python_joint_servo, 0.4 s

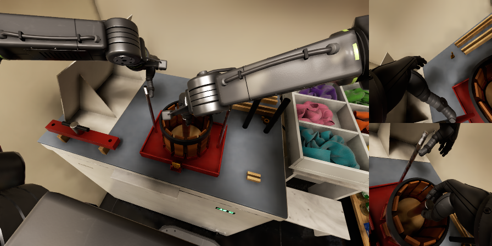R joints 117 5 -116 112 64 -51 93, 433 110 159, 0 3 -100, 87 50 1, 27, tips 12 18 104, 20 58 105, 6 58 105, -8 35 49, -18 34 44. L joints 123 61 -122 124 64 -67 76, 507 237 204, 2 1 -100, -99 -13 -2, 81, tips 25 30 90, 18 -104 94, 4 -105 96, -11 -105 92, -24 -101 75. Torso joints 733. Base. Head 17 52. Camera 127 19 546, 58 18 -79, 29 -96 0
right.servo_j([2.044, 0.087, -2.025, 1.960, 1.116, -0.891, 1.625])
right.gripper.move(0.027)
right.move_thumb(0.012, 0.018, 0.104)
right.move_index(0.020, 0.058, 0.105)
right.move_middle(0.006, 0.058, 0.105)
right.move_ring(-0.008, 0.035, 0.049)
right.move_little(-0.018, 0.034, 0.044)
left.servo_j([2.154, 1.057, -2.129, 2.155, 1.124, -1.163, 1.325])
left.gripper.move(0.081)
left.move_thumb(0.025, 0.030, 0.090)
left.move_index(0.018, -0.104, 0.094)
left.move_middle(0.004, -0.105, 0.096)
left.move_ring(-0.011, -0.105, 0.092)
left.move_little(-0.024, -0.101, 0.075)
torso.move(0.733)
base.move(0.000, 0.000, 0.000)
head.move(0.299, 0.913)

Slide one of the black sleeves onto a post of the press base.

right.servo_j([2.075, 0.095, -1.999, 1.959, 1.172, -0.899, 1.589])
right.move_thumb(0.012, 0.019, 0.104)
right.move_index(0.020, 0.059, 0.105)
right.move_middle(0.006, 0.059, 0.105)
right.move_ring(-0.008, 0.034, 0.054)
right.move_little(-0.018, 0.033, 0.047)
left.servo_j([2.158, 1.084, -2.131, 2.158, 1.132, -1.137, 1.269])
left.move_thumb(0.003, 0.040, 0.080)
head.move(0.297, 0.913)
